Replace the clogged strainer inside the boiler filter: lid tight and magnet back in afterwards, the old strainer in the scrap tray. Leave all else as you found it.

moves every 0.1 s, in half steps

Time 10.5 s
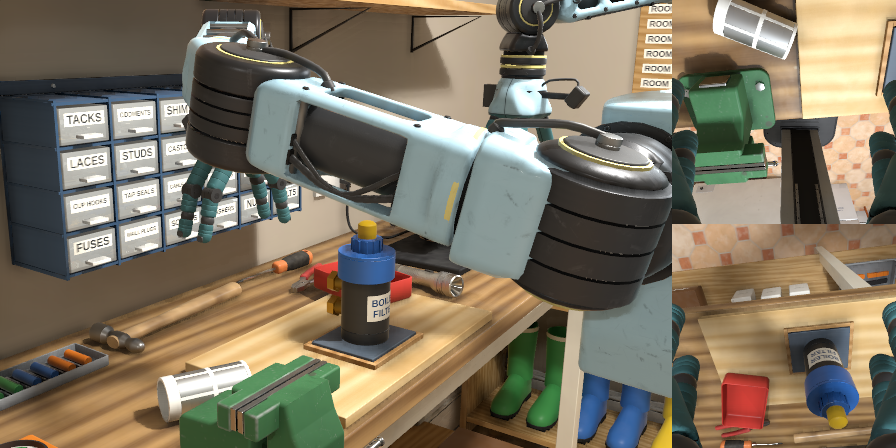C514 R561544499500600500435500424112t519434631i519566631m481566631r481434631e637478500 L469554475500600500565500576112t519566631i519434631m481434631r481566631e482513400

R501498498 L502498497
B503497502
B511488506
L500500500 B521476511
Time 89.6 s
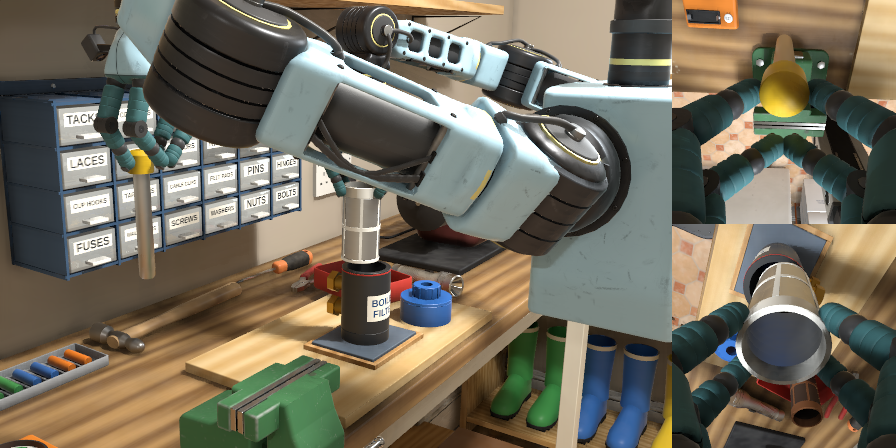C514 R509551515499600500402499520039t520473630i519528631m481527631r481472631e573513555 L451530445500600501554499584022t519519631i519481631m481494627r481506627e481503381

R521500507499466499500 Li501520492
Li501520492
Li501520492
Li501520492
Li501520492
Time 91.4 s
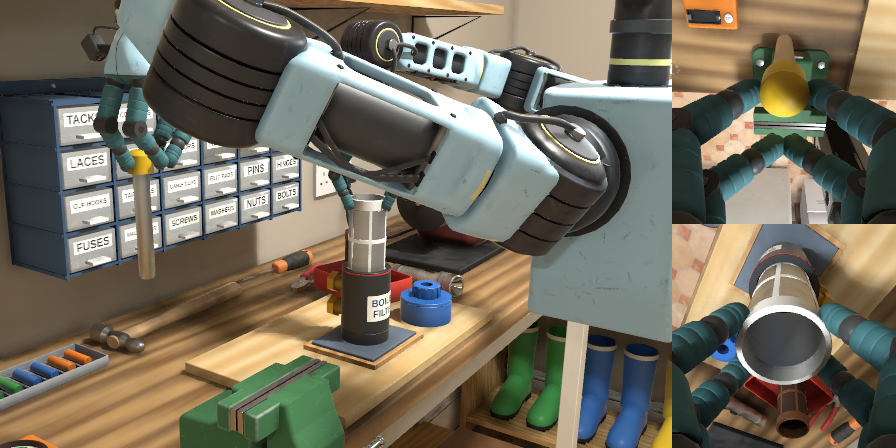C514 R512556516500600499400500505039t519473630i519528631m481527631r481473631e575516557 L451530445500600501554499584022t519519631i519481631m481494627r481506627e481503381

R504500501i501477493m501478493r501523493 Li502520492
Ri501477493m501478493r501523493 Li502520492
Ri501477493m501478493r501523493 Li502520492
Ri501477493m501478493r501523493 Li502520492
R503508500i501477493m501478493r501523493 Li502520492
R503524500i501477493m501478493r501523493 Li502520492
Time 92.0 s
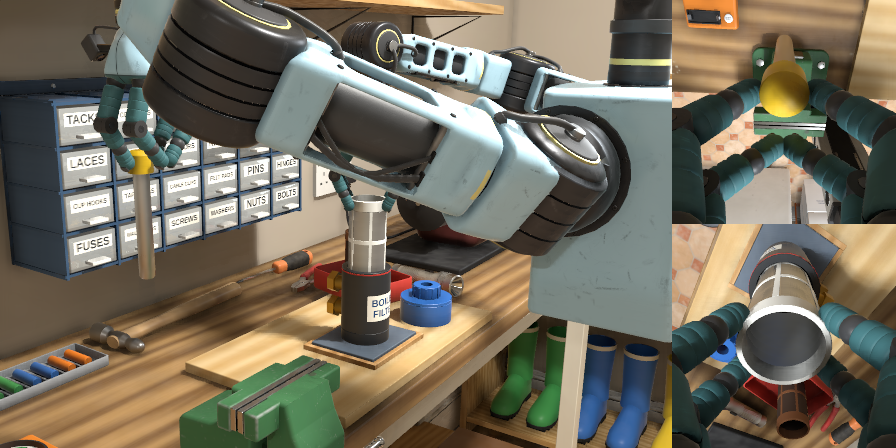C514 R512557516500600499400500505039t519473630i519528631m481527631r481473631e576516557 L451530445500600501554499584022t519519631i519481631m481494627r481506627e481503381

R503546500i501477493m501478493r501523493 Li502520492
R503566500i501477493m501478493r501523493 Li502520492
R506578500i501477493m501478493r501523493 Li502520492
R504584498i501477493m501478493r501523493 Li502520492
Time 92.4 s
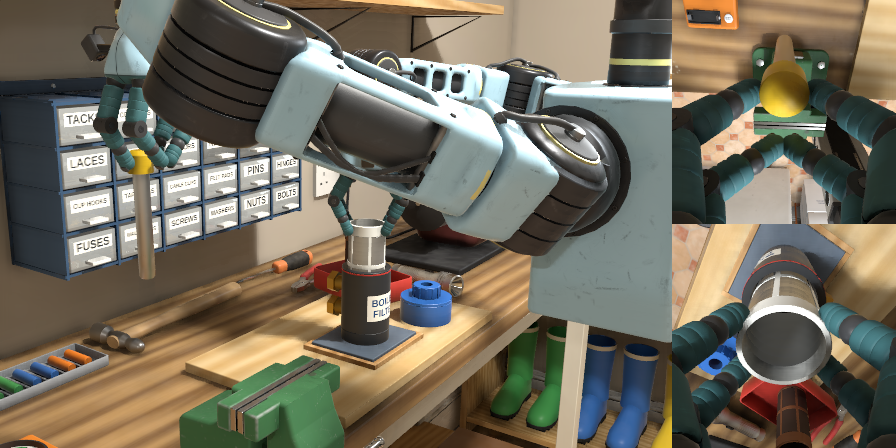C514 R512566516500600499400500505039t519473630i519528631m481527631r481473631e576520558 L451530445500600501554499584022t519519631i519481631m481494627r481506627e481503381

R504578501501500501500i501477493m501478493r501523493 Li502520492
R503564500i501477493m501478493r501523493 Li502520492
R503544500i501477493m501478493r501523493 Li502520492
R504524498500500500500i501477493m501478493r501523493 Li502520492
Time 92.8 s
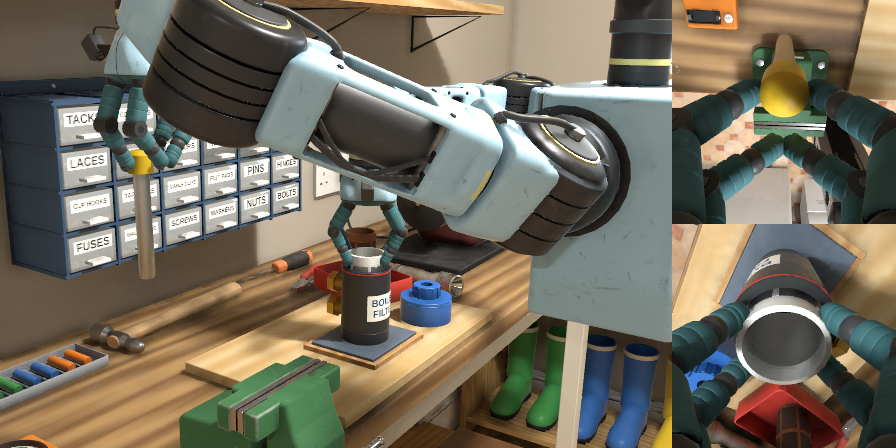C514 R512578516500600500400500505039t519473630i519528631m481527631r481473631e576525558 L451530445500600501554499584022t519519631i519481631m481494627r481506627e481503381

Rt499513497i502477493m502478493r502523493 Li502520492
R504502501i502477493m502478493r502523493 Li502520492
R504500501i502477493m502478493r502523493 Li502520492
Ri502477493m502478493r502523493 Li502520492
Rt499510498i501484496m501484496r501516496 Li502520492
Rt500503499i500495499m500495499r500505499 Li502520492
R503494500t500499500i500501500m500501500r500499500 Li502520492
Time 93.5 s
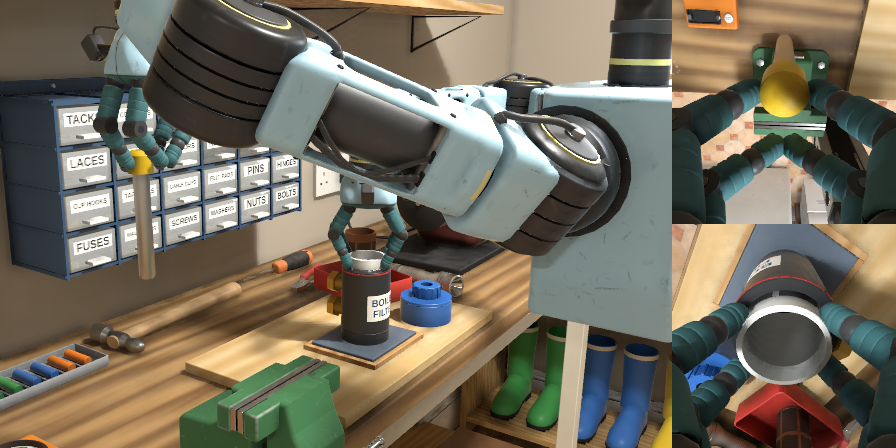C514 R512578516500600500400500505040t519472630i519528631m481528631r481472631e576526558 L451530445500600501554499584022t519519631i519481631m481494627r481506627e481503381

R503474500t500497500i500503500m500503500r500497500 Li502520492
R506452503t500495500i500505500m500505500r500494500 Li502520492
R514438511t499481500i500519500m500519500r500481500 Li502520492
R528436526t499477500i500522500m500522500r500478500 Li502520492
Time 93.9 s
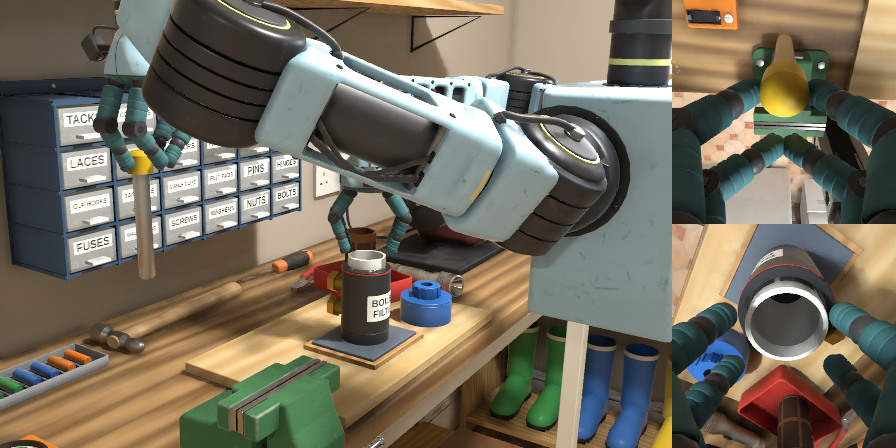C514 R512572517500600500400500505053t519465631i519534631m481534631r481465631e577523558 L451530446500600501554499584022t519519631i519481631m481494627r481506627e481503381

R554454554t499484501i500517500m500517500r500483500e560478527 Li502520492
R580474581i500508500m500508500r500492500 Li502520492
R600492604500502500500 Li502520492
R607504611 Li502520492
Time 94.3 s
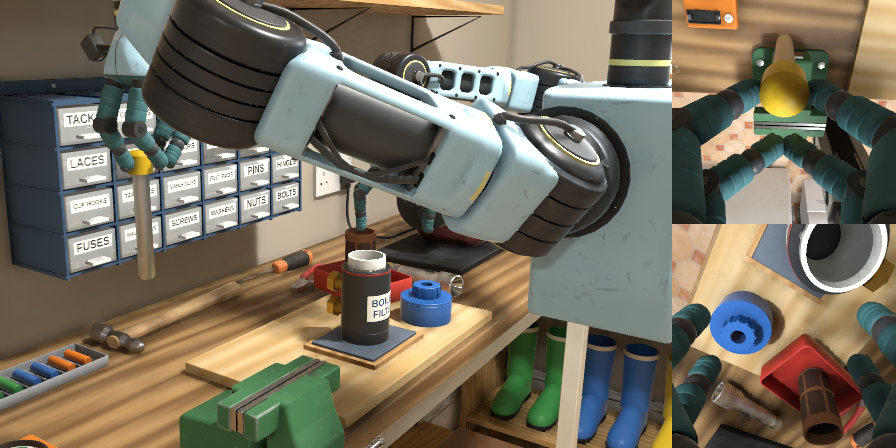C514 R525567530499600500400499505086t518449631i519551631m481551631r481449631e590521564 L451530445500600501554499584022t519519631i519481631m481494627r481506627e481503381

R597524601 Li502520492
R578546580 Li502520492
R554580554 Li502520492
R533600532500502497500 Li502520492
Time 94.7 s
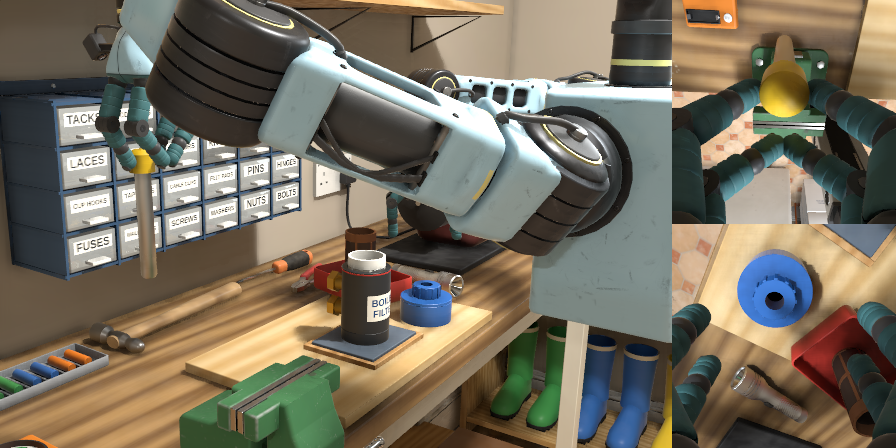C514 R537575542499600500400499506086t518449631i519551631m481551631r481449631e608525567 L451530446500600501553499584022t519519631i519481631m481494627r481506627e481503381

R519598515 Li502520492
R511580505 Li502520492
R506548500 Li502520492
R504524498 Li502520492
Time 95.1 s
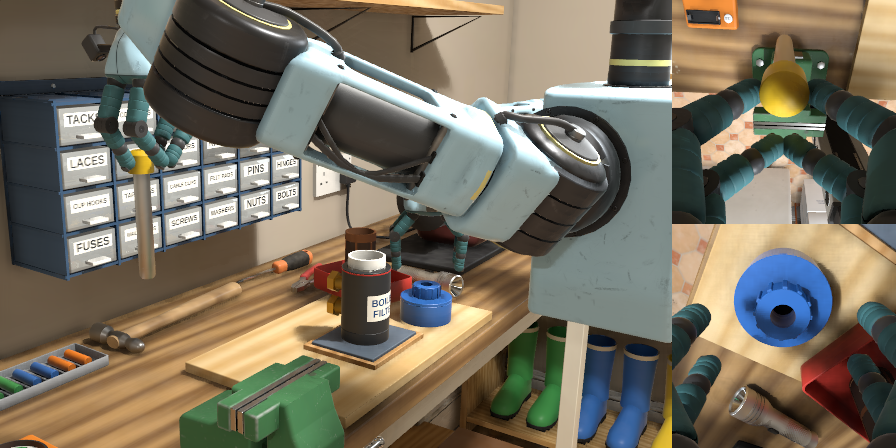C514 R538588544500600499400500507086t518449631i519551631m481551631r481449631e611530567 L451530446500600500554499584022t519519631i519481631m481494627r481506627e481503381

Li502520492
Li502520492
Li502520492
Li502520492
Li502520492
Li502520492
R501498499 Li502520492
Li502520492
Li502520492
Li502520492
R501500499 Li502520492
Li502520492
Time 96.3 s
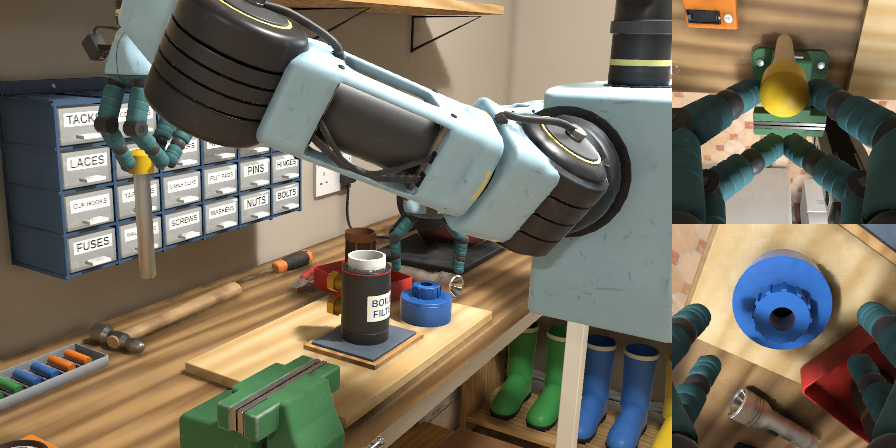C514 R538588543500600500400500507086t518449631i519551631m481551631r481449631e611531567 L451530446500600500554499584022t519519631i519481631m481494627r481506627e481503381

Li502520492
R501510499 Li502520492
R503528500 Li502520492
R504554498501502499500e494510500 Li502520492
R506578500503504500500 Li502520492
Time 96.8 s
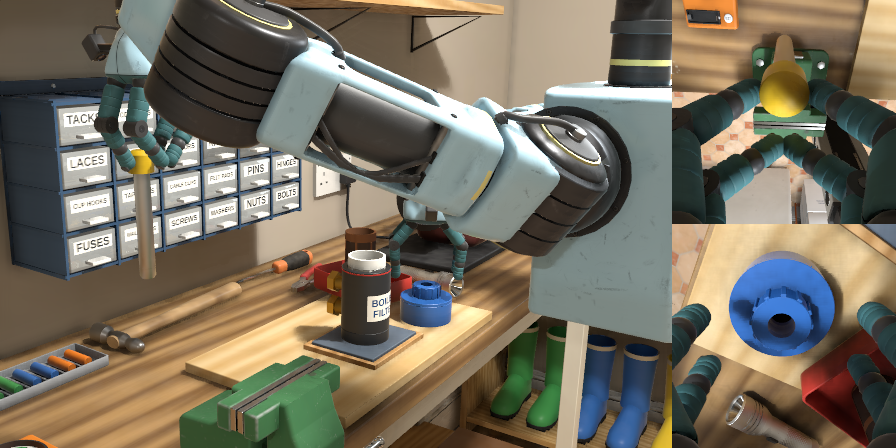C514 R538592543500600500400500507086t518449631i519551631m481551631r481449631e611532567 L451530446500600500554499584022t519519631i519481631m481494627r481506627e481503381

R504584498 Li502520492
R504576498 Li502520492
R504552498 Li502520492
R504528498 Li502520492
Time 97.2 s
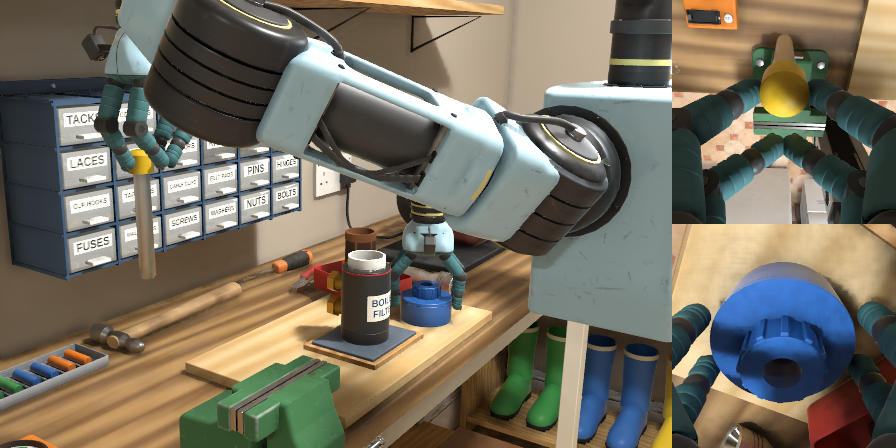C514 R538605543500600501400500508086t518449631i519551631m481551631r481449631e609535567 L451530446500600500554499584022t519519631i519481631m481494627r481506627e481503381

R504512498 Li502520492
R503504500499502501500 Li502520492
Li502520492
Li502520492
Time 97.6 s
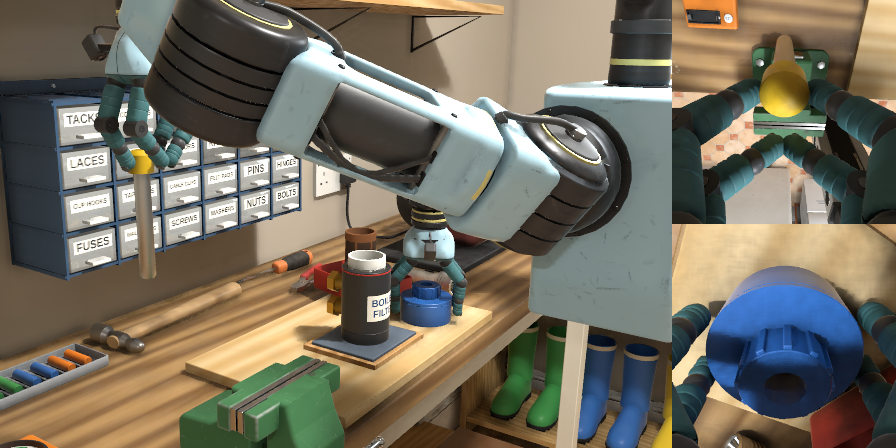C514 R538606543500600500400500509086t518449631i519551631m481551631r481449631e610536567 L451530446500600501554499584022t519519631i519481631m481494627r481506627e481503381

R501498499500500500500t500504500i500496500m500496500r500504500 Li502520492
R501498499 Li502520492
R500498500i500496500r500504500 Li502520492
Rt500504500i500496500m500496500r500504500 Li502520492
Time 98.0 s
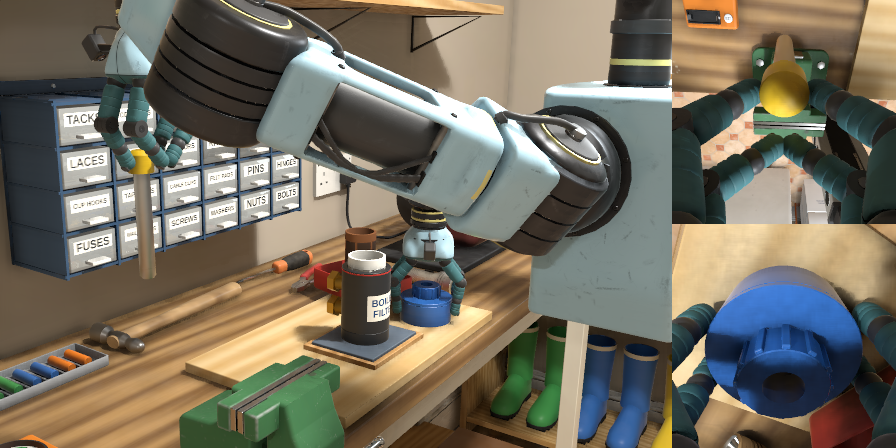C514 R538606543500600500400500509078t518453631i519547631m481547631r481453631e610536567 L451530446500600500554499584022t519519631i519481631m481494627r481506627e481503381

Rt500504500i500496500m500496500r500504500 Li502520492
Ri500496500m500496500r500504500 Li502520492
Rt500500499i500499500m500499500r500501500 Li502520492
Rt500511499i500481499m500481499r500518499 Li502520492
Rt500523498i500465495m500465495r500535495 Li502520492
Rt500529495i500456489m500455489r500544489 Li502520492
Li502520492
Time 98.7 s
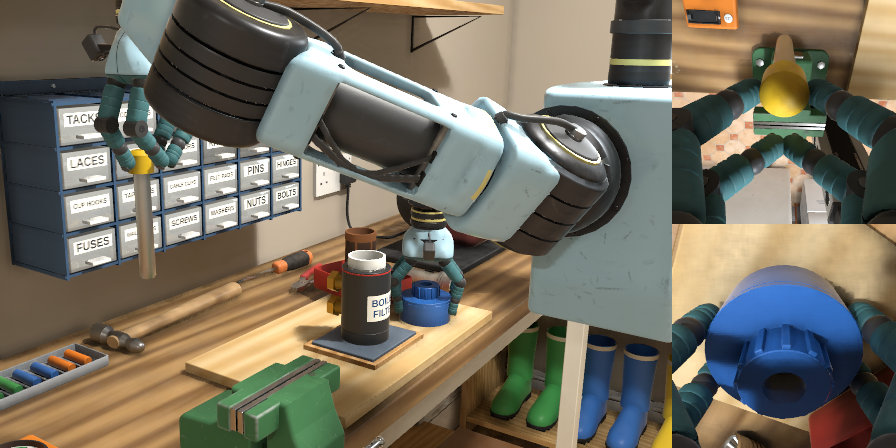C514 R538606544500600500400500509071t519457631i519544631m481544631r481457631e609536567 L451530446500600500554499584022t519519631i519481631m481494627r481506627e481503381

Ri500457489r500543489 Li502520492
Rt500527496 Li502520492
R503486500 Li502520492
R503466500 Li502520492
R501434499 Li502520492
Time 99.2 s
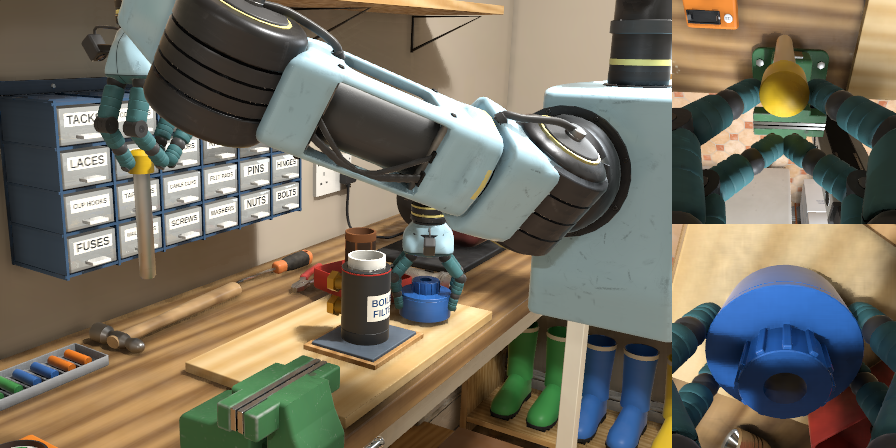C514 R538603544500600500400500509070t519457631i519544631m481544631r481457631e610535567 L451530446500600500554499584022t519519631i519481631m481494627r481506627e481503381

R503400497500498500500 Li502520492
R503372497 Li502520492
R503354497 Li502520492
R498354493e487448499 Li502520492
